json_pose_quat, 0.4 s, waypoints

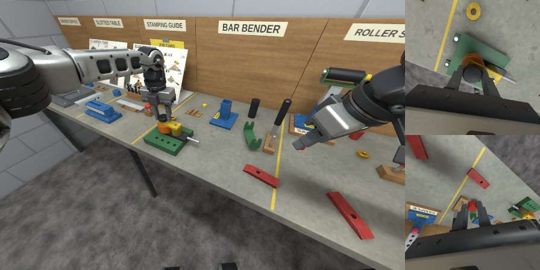R 336 -258 183, 33 9 -94, -26 97 0, 21. L 580 128 102, 0 1 -100, -30 -96 -1, 41. Base. Head -3 42. Camera 124 -5 412, 74 -4 -67, -5 -100 0
{"right": {"position": [0.336, -0.258, 0.183], "rotation": [0.172, -0.130, 0.976, 0.024], "gripper": 0.021}, "left": {"position": [0.580, 0.128, 0.102], "rotation": [0.004, -0.989, 0.149, 0.001], "gripper": 0.041}, "base": [0.000, 0.000, 0.000], "head": [-0.053, 0.733]}

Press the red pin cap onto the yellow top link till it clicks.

{"right": {"position": [0.336, -0.258, 0.184], "rotation": [0.173, -0.127, 0.976, 0.024], "gripper": 0.000}, "left": {"position": [0.580, 0.129, 0.102], "rotation": [-0.001, -0.837, 0.547, 0.003], "gripper": 0.031}, "head": [-0.064, 0.730]}
